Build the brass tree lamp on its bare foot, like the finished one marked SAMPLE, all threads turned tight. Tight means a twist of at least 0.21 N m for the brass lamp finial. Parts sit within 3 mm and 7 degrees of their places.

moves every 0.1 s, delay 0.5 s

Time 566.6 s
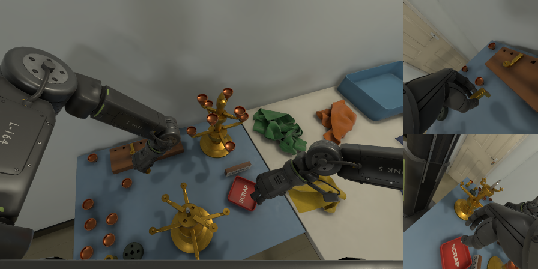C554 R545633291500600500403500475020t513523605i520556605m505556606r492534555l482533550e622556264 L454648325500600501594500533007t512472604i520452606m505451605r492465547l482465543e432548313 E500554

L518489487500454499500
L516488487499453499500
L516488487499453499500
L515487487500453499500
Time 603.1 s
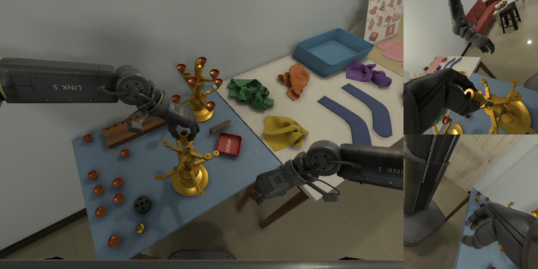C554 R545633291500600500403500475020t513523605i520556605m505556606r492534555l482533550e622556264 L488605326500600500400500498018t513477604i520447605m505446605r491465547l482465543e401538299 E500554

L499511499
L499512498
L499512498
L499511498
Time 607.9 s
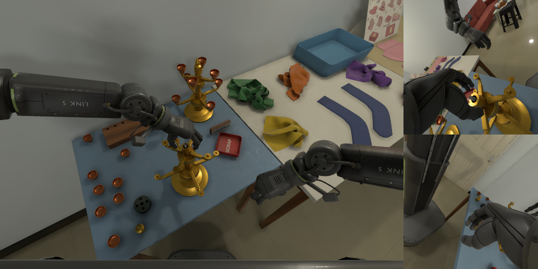C554 R545633291500600500403500475020t513523605i520556605m505556606r492534555l482533550e622556264 L488613324502600502400502498046t513490604i520432605m505432605r492466555l482467550e401542299 E500554

L465540448e463547449
L460546457499500501500e469538448
L457551464e474528449
L457554470e481520456
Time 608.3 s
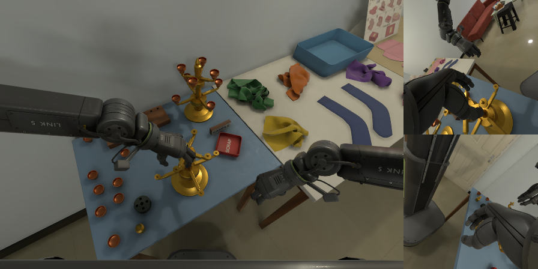C554 R545633291500600500403500475020t513523605i520556605m505556606r492534555l482533550e622556264 L482613307502600502400502498046t513490604i520432605m505432605r492466555l482467550e393540293 E500554

L456556475499500501500e487516463
L457558478e491514470
L458560480
L463558483
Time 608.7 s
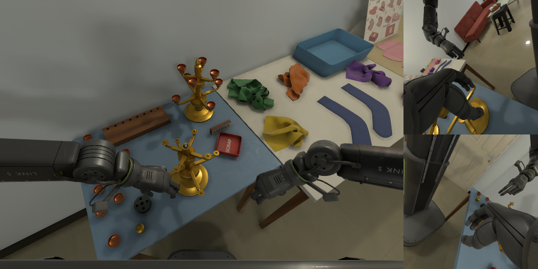C554 R545633292500600500403500475020t513523605i520556605m505556606r492534555l482533550e623556265 L471626291502600502400502499046t513490604i520432605m505432605r492466555l482467550e382554278 E500554

L470554486500500501500
L480545490e505517502
L488536494
L495525497
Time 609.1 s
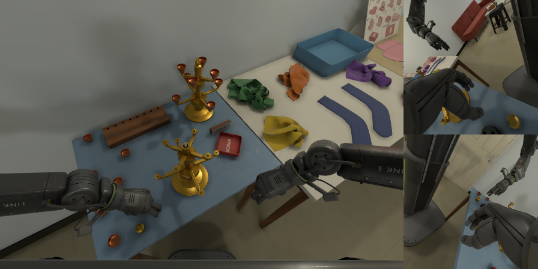C554 R545633292500600500403500475020t513523605i520556605m505556606r492534555l482533550e623556265 L457644284501600501400501499046t513490604i520432605m505432605r492466555l482467550e376559265 E500554

L498514499
hold
hold
hold
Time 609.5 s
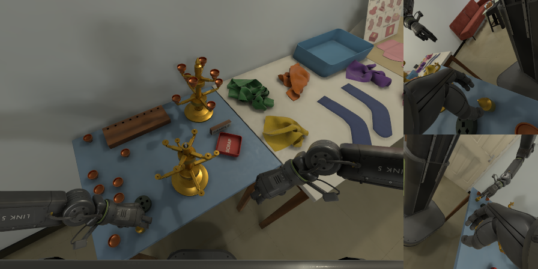C554 R545633292500600500403500475020t513523605i520556605m505556606r492534555l482533550e623556265 L448661280501600500400501499046t513490604i520432605m505432605r492466555l482467550e376564263 E500554

hold
hold
hold
hold
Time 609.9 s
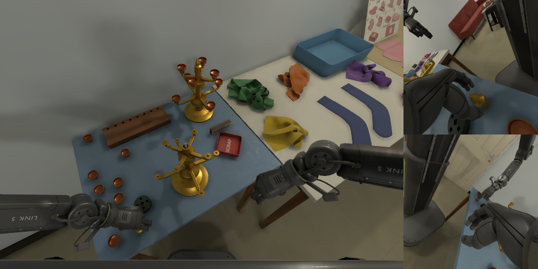C554 R545633292500600500403500475020t513523605i520556605m505556606r492534555l482533550e623556265 L447666279501600500400501499046t513490604i520432605m505432605r492466555l482467550e377567264 E500554

hold
L500505499
L500510499
L500515499
L500516499
L500516499e505512503
L500515499e504511501
Le503509500
L500505499
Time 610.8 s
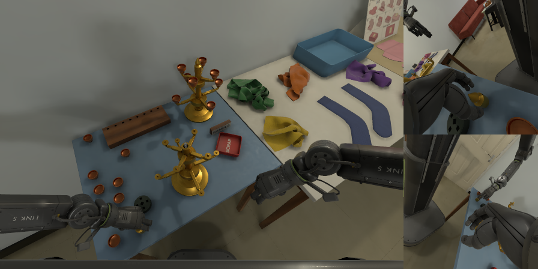C554 R545633292500600500403500475020t513523605i520556605m505556606r492534555l482533550e623556265 L447667280501600500400501499046t513490604i520432605m505432605r492466555l482467550e378568264 E500554

hold
hold
hold
L500500499t500495500i500505500m500505500
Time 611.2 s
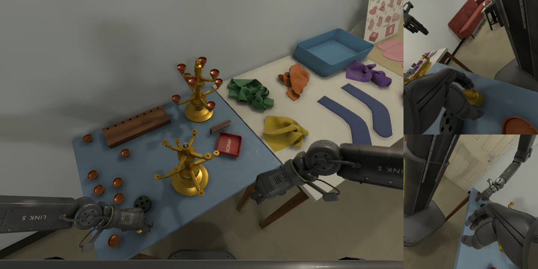C554 R545633292500600500403500475020t513523605i520556605m505556606r492534555l482533550e623556265 L447672279501600500400501499046t513490604i520432605m505432605r492466555l482467550e380572266 E500554

hold
Lt500495500i500505500m500505500
Lt500496500i500504500m500505500
Lt500496500i500504500m500505500
Lt500496500i500504500m500505500
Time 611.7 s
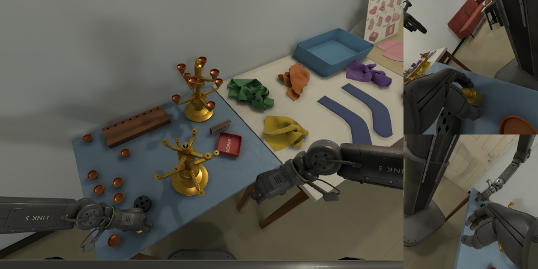C554 R545633292500600500403500475020t513523605i520556605m505556606r492534555l482533550e623556265 L447673280501600500400501499045t513490604i520432605m505432605r492466555l482467550e380572266 E500554

Lt500496500i500504500m500505500
Lt500496500i500504500m500505500
Lt500496500i500504501m500500499
Lt499500500i500504500m500499499
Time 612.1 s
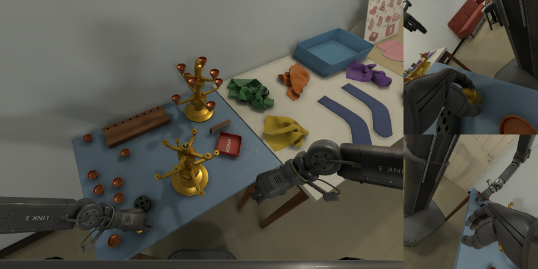C554 R545633292500600500403500475020t513523605i520556605m505556606r492534555l482533550e623556265 L447674280501600500400501499033t513484604i520439605m505439605r492466555l482467550e380573266 E500554

Lt500496499i500501499m500504499
Lt501491498i499503499m500508499r500500499l500500499
Lt501488497i499503499m500508498r500500497l500500498
Li499504499
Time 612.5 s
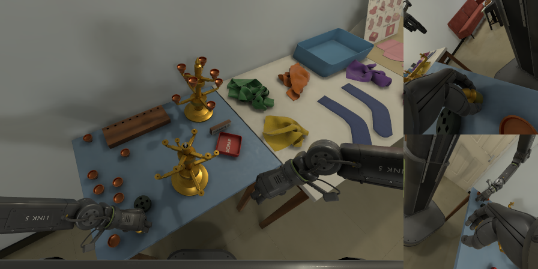C554 R545633292500600500403500475020t513523605i520556605m505556606r492534555l482533550e623556265 L447674279501600500400501499025t513481605i520443605m505443606r492466555l482467550e380573266 E500554

L500496499i500505499l501500498
L500491499r500500498l501500498
L500485500t501489498r500500498
L501481500
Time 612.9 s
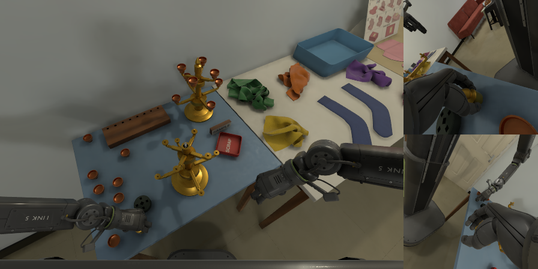C554 R545633292500600500403500475020t513523605i520556605m505556606r492534555l482533550e623556265 L447674279501600500400501499023t513480604i520444605m505444606r492466555l482467549e380573266 E500554

L502475504i499504499r500500498l500500498
L504467510t501487497m499507498r500500498
L506460521t501486496i499505498m499508497r500500498l500500498
L509455533t501484496i499506498m500509497r500499498l500499499
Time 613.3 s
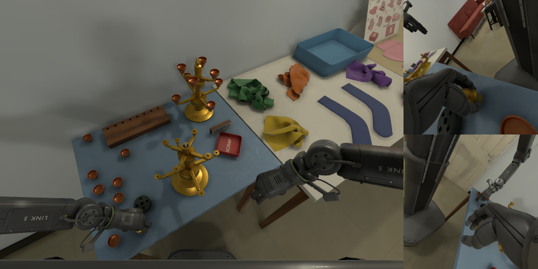C554 R545633292500600500403500475020t513523605i520556605m505556606r492534555l482533550e623556265 L447672279501600500400501499023t513480604i520445605m506444606r492466552l483467547e380572265 E500554

L513452543l500499499
L515452550m500509497
L518452552r499499499l500499499
L521452551
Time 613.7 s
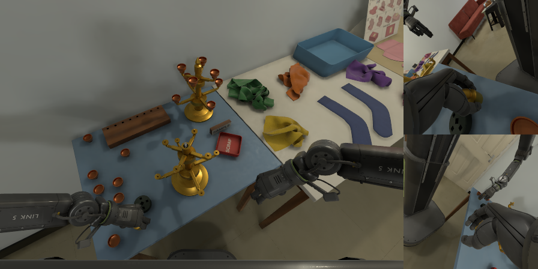C554 R545633292500600500403500475020t513523605i520556605m505556606r492534555l482533550e623556265 L448664282500600500400501499022t513480605i520445605m505444606r492466549l482467545e377568263 E500554

L525450547e512489530
L529448542e514487532
L533446537e516486533
L537445532e518484534
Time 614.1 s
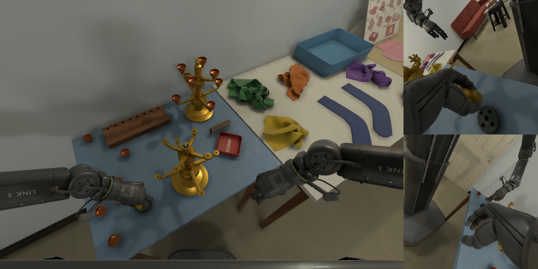C554 R545633292500600500403500475020t513523605i520556605m505556606r492534555l482533550e623556265 L452649295500600500400500499022t513479604i520445605m506444606r492465548l482466543e377563265 E500554

L540444527
L542444523
L543445520
L544447519
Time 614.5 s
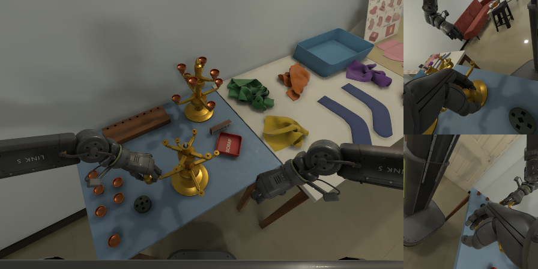C554 R545633292500600500403500475020t513523605i520556605m505556606r492534555l482533550e623556264 L460634310500600500400500499022t513479604i520445605m505444606r491465547l482465543e380560273 E500554

L541458517
L536475514
L526493510
L515507505
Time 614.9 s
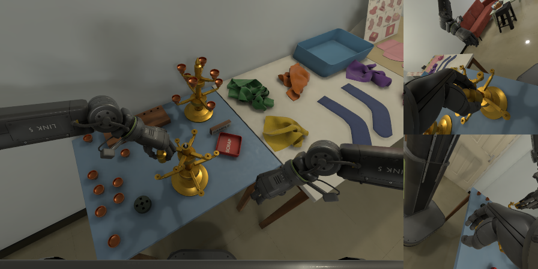C554 R545633291500600500403500475020t513523605i520556605m505556606r492534555l482533550e623556264 L474614320500600500400500499022t513479604i520445605m505444606r491465547l482465543e388554287 E500554

L506511502
L501509499
hold
hold
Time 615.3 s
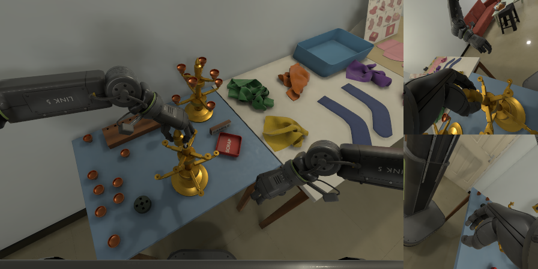C554 R545633291500600500403500475020t513523605i520556605m505556606r492534555l482533550e622556264 L485604325500600500400500499022t513479604i520445605m505444606r491465547l482465543e395550294 E500554

hold
hold
hold
hold
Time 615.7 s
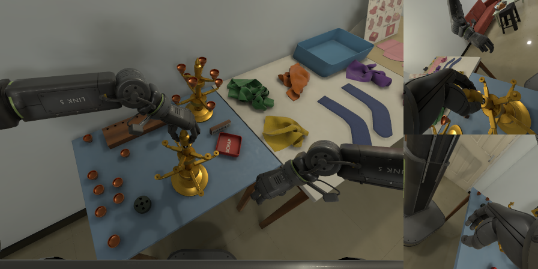C554 R545633291500600500403500475020t513523605i520556605m505556606r492534555l482533550e622556264 L488607326500600500400500499022t513479604i520445605m505444606r491465547l482465543e398552297 E500554

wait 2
L500499499501500502500
L500500499501500503500
L500501498
L500503498
L500504499
L500505499
L499505499
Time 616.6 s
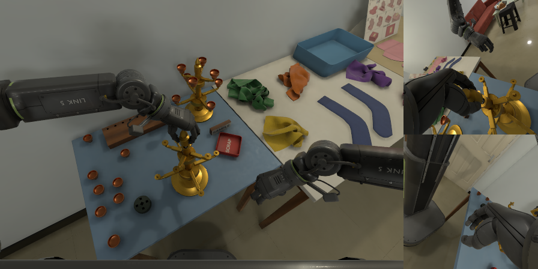C554 R545633291500600500403500475020t513523605i520556605m505556606r492534555l482533550e622556264 L488607326500600500400500499022t513479604i520445605m505444606r491465547l482465543e398552297 E500554

L499505499
L499505498
L500505498
L500504498t500485496r500499500
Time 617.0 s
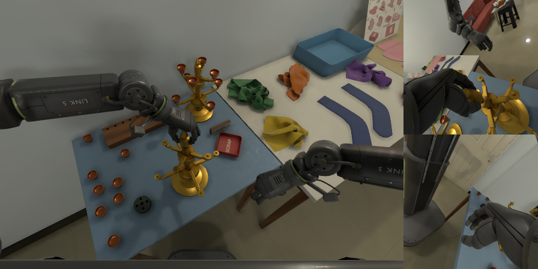C554 R545633291500600500403500475020t513523605i520556605m505556606r492534555l482533550e622556264 L488609326498600501400498499022t513479604i520445605m505444606r491465547l482465543e399552298 E500554

hold
L499500499
hold
hold
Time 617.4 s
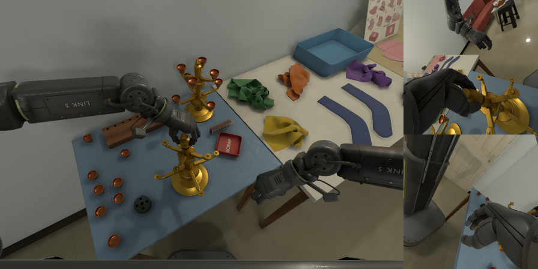C554 R545633291500600500403500475020t513523605i520556605m505556606r492534555l482533550e622556264 L488610326498600501400498499022t513479604i520445605m505444606r491465547l482465543e399552298 E500554

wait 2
L499500499500519500500t500481494i499508498m499511496
L499500499500539500500t500480494
L500500499500554500500i499509497
L500500499500557499500m500512495
L501500499500544499500
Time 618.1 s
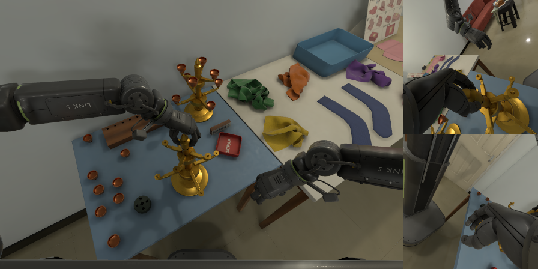C554 R545633291500600500403500475020t513523605i520556605m505556606r492534555l482533550e622556264 L488611326498600501400498499022t513479604i520445605m505444606r491464547l482465543e399553298 E500554

hold
hold
hold
hold
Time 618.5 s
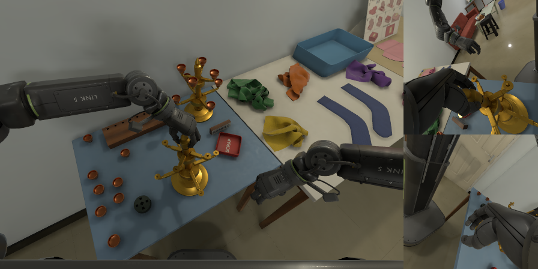C554 R545633292500600500403500475020t513523605i520556605m505556606r492534555l482533550e622556265 L488611326498600502404497529021t513478604i520445605m504444605r491464547l482465543e403555301 E500554

Lt499479493m500510496
Lt499489497i499504499m500505498
Lt501500500i500500501m500501500
Lt500501500i500499500m500499500
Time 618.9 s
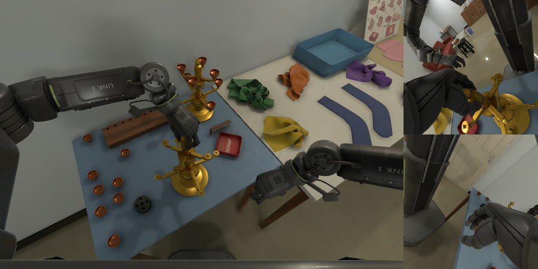C554 R545633291500600500403500475020t513523605i520556605m505556606r492534555l482533550e623556264 L488611326499600502422498562021t514479604i520445605m505445605r491464547l482465543e410557304 E500554

Lt500501500i500498500m500498500
Lt499501500i500498500m500497500
Lt499502500i500497500m500497500
Lt499504500i500495500m500494500r500502502l500501503
Lt498504500i500495500r500502503
Lt499502500r500502504l500502505
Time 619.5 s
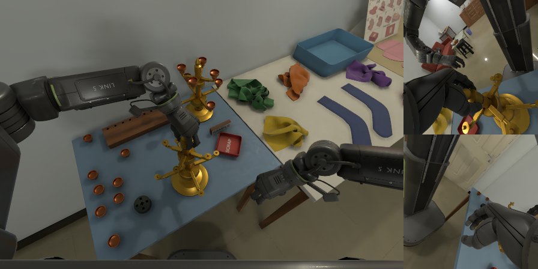C554 R545633291500600500403500475020t513523605i520556605m505556606r492534555l482533550e622556264 L488611326499600503422498563024t515481605i520444605m505444605r491464547l482465543e410557304 E500554

Lt499500500i500498500r500501505
Ll500500502
Lr500499503l501500501
Lr500500502l501500501
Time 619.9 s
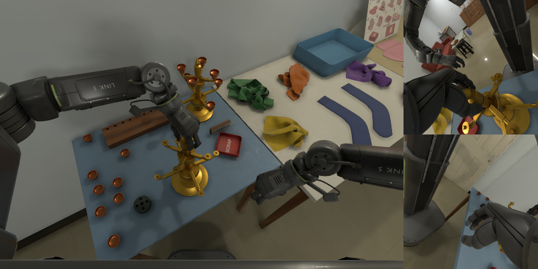C554 R545633291500600500403500475020t513523605i520556605m505556606r492534555l482533550e622556264 L488612326499600503422498563033t514485605i520440605m505439605r491465548l482466544e410557304 E500554

hold
Lr500500501l500500501
Ll500500501
Le502495502
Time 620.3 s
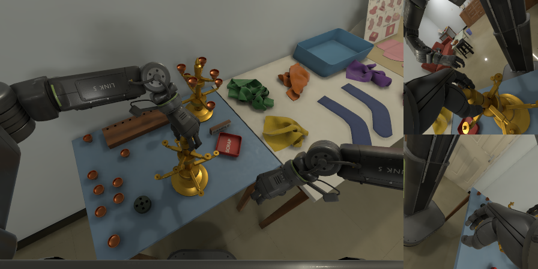C554 R545633291500600500403500475020t513523605i520556605m505556606r492534555l482533550e622556264 L488612326499600503422498563036t513485605i520437605m505437605r491466554l482467548e410557304 E500554

L499500499e502485503
Le504472505
Le507464507
Re500500501 Le511459507
L499499500500500500500e514458506
Le516460505
L498499500e513470503
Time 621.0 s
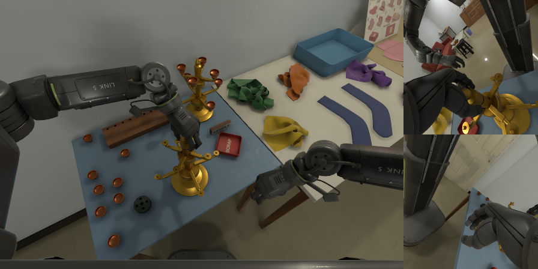C554 R545633291500600500403500475020t513523605i520556605m505556606r492534555l482533550e622556264 L488612326499600502423498563036t513485605i520437605m505437605r492466556l482467550e410555304 E500554

hold
hold
hold
hold
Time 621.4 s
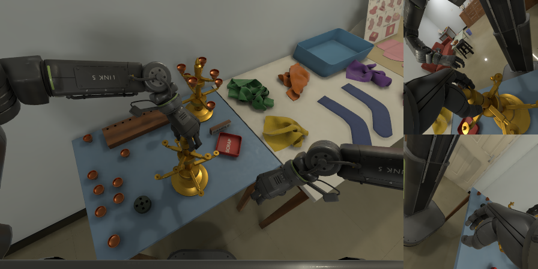C554 R545633291500600500403500475020t513523605i520556605m505556606r492534555l482533550e622556264 L489612326499600502423498563036t513485605i520437605m505437605r492466556l482467550e413543306 E500554

hold
L500499499500497500500
L499499498499481499500
L499498498498462499500
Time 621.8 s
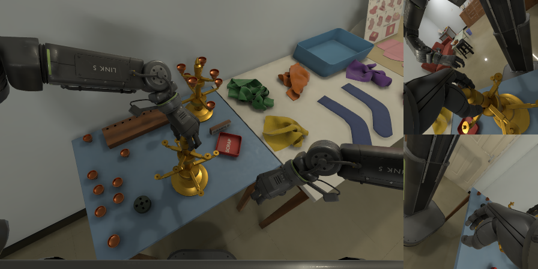C554 R545633291500600500403500475020t513523605i520556605m505556606r492534555l482533550e622556264 L488611326499600502423498563036t513485605i520437605m505437605r492466556l482467550e416535307 E500554

L498499498498447498500
L499498498499444498500
L499498498500458499500
L500498498500476499500
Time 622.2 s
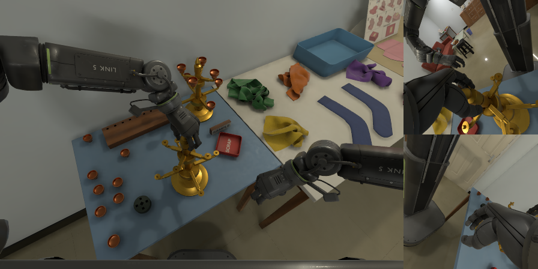C554 R545633291500600500403500475020t513523605i520556605m505556606r492534555l482533550e622556264 L488611326499600502421498562036t513485605i520437605m505437605r492466556l482467550e416535307 E500554

hold
hold
hold
hold
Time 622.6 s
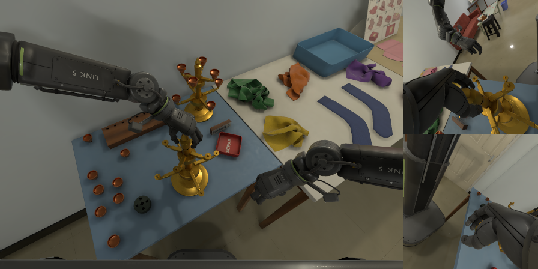C554 R545633291500600500403500475020t513523605i520556605m505556606r492534555l482533550e623556264 L488611326499600500401499513036t513485605i520437605m505437605r492466556l482467550e411528303 E500554

Lt500494500i500504500m501505500
hold
Lt500494500i500504500m500505500
Lt500499500i500504500m500505500
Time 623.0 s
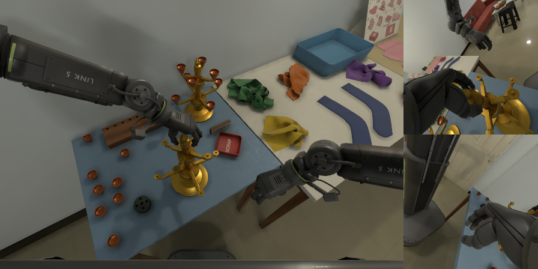C554 R545633291500600500403500475020t513523605i520556605m505556606r492534555l482533550e622556264 L488611326500600500400500499036t513485605i520437605m505437605r492466556l482467550e412522302 E500554

Li500504500m500505500
Li500504500m500500499
Li500504500m500500499
Lt500497499i499500500m500501499
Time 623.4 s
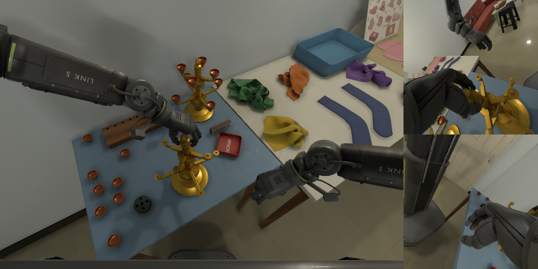C554 R545633291500600500403500475020t513523605i520556605m505556606r492534555l482533550e622556264 L488611326500600500400500499028t513481605i520440605m506441605r492466556l482467550e412522302 E500554

Lt500489498i499502499m500506499r500500499l500500499
Lt501482496i499506498m499509498r500500497l500500498
Lt501480495i499509498m499510497l501500498
Lt501481494l501499498
L500499499500509500500t502480494i499509497m500510496r500500498l501499498
L500499499500525500500i499509497r500500498
L499500499500540500500t502479494m500510496r500500498l500500498
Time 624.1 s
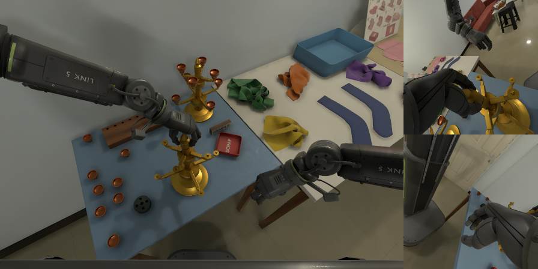C554 R545633291500600500403500475020t513523605i520556605m505556606r492534555l482533550e622556264 L488611326500600500400500499024t513481605i520444605m506443605r492466556l482467550e412522302 E500554

L499499499500549500500t501478493i499509497m500510496r500500498l500500498
L499499498500553499500r500500498
L500499498500554499500i498510497r500500498l500500498
L500499498499555499500
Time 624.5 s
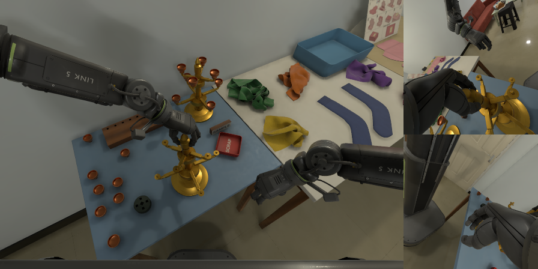C554 R545633291500600500403500475020t513523605i520556605m505556606r492534555l482533550e622556264 L488611326500600500400500501022t513480605i520445605m505444605r492466553l482466547e412523302 E500554

L500499498499555500500e542511518
L500499498500546500500i499510497r500499499l500499499e540502515
L500499498500530500500
L500499498
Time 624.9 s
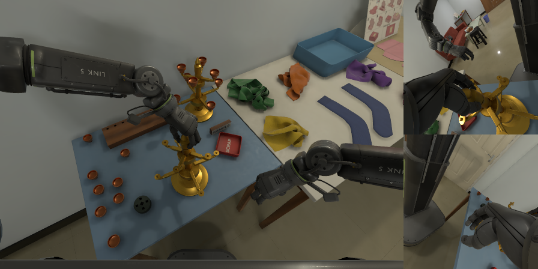C554 R545633291500600500403500475020t513523605i520556605m505556606r492534555l482533550e623556264 L488611326499600501412499547022t513479605i520445605m505444605r492466550l482466545e412534305 E500554

hold
Lt499478493r500499499
hold
Lt499483495i499507498m500507497
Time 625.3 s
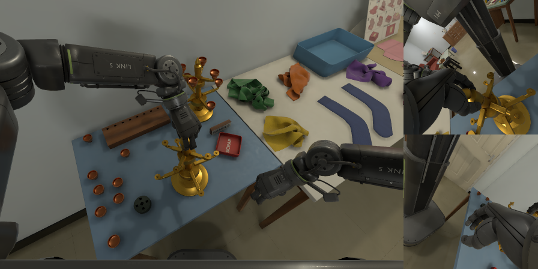C554 R545633291500600500403500475020t513523605i520556605m505556606r492534555l482533550e622556264 L488611326501600500453500588022t514479605i520445605m505445605r492466548l482466543e423539310 E500554

Lt500494499i500503499m500503499
Lt500501500i500499500m500499500r500501501
Lt500501500i500498500
Lt500501500i500498500m500498500
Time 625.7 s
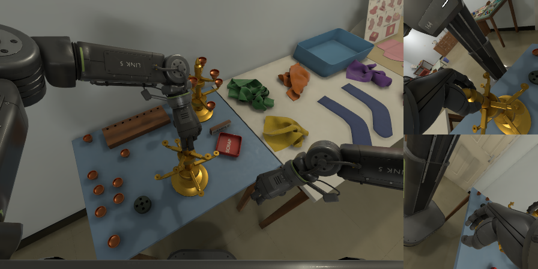C554 R545633291500600500403500475020t513523605i520556605m505556606r492534555l482533550e622556264 L488611326501600500465501594022t514480605i520445605m505445605r492465548l482465543e427538311 E500554

Lt500501500i500497500m500497500
Lt500504499i500494500m500494500r500500501l500500501
Lt499504499m500494500r500500503
Lt499502500i500496500r500501503l500502504
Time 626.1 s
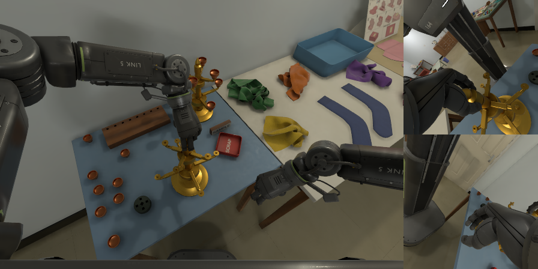C554 R545633291500600500403500475020t513523605i520556605m505556606r492534555l482533550e622556264 L488611326501600500465500594024t514481605i520445605m505444605r492465547l482465543e427538311 E500554

Lt499500500r500501505l500501503
L499500499500497500500l501502503
L499500500500483500500r500499503l501501503
L499500500500467500500t500499500r500500501l500500501
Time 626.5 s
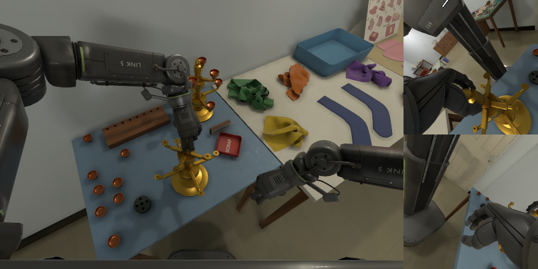C554 R545633291500600500403500475020t513523605i520556605m505556606r492534555l482533550e622556264 L488611326500600500465500594030t514484605i520441605m505441605r492466548l482465543e427538311 E500554

L498499500500454500500r500500501l500500502
L498499499500448500500
L498498499500446499500
L499499499500445499500
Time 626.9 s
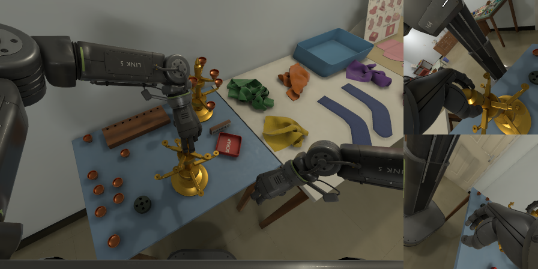C554 R545633291500600500403500475020t513523605i520556605m505556606r492534555l482533550e622556264 L488611326500600500464500593036t513486604i520437605m505436605r492467553l482467547e426538311 E500554

L499499499500445499500e483468484
L500499498500448499500
L499498499500462499500
hold
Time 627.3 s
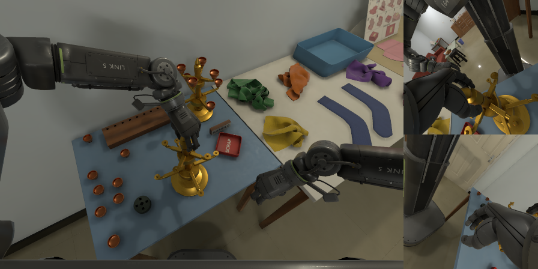C554 R545633291500600500403500475020t513523605i520556605m505556606r492534555l482533550e622556264 L488612326500600500429500570036t513485604i520437605m505436605r492467555l482468549e418536308 E500554

hold
hold
hold
hold
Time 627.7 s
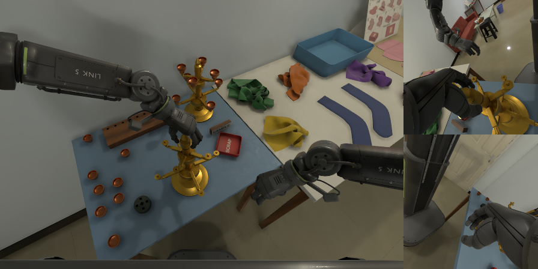C554 R545633291500600500403500475020t513523605i520556605m505556606r492534555l482533550e623556264 L488612326499600500402499517035t513485604i520437605m505436605r492467555l482468550e412527303 E500554

Lt500495500i500504500m500505500
hold
Li500504500m500505500
Lt500496500i500504500m500505500
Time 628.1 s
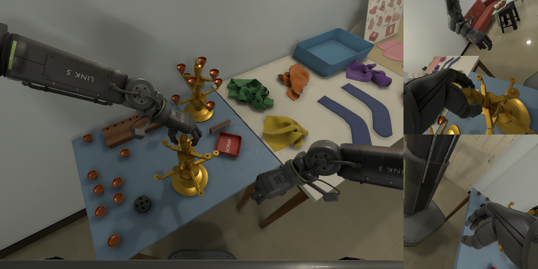C554 R545633291500600500403500475020t513523605i520556605m505556606r492534555l482533550e622556264 L488611326500600500400500499035t513485604i520437605m505436605r492467555l482468550e413522302 E500554

Lt500496500i500504500m500505500
Lt500501500i500504500m500500499
Lt500495499i499501500m500503499
Lt501487497i499504499m500506498r500499498l500499499
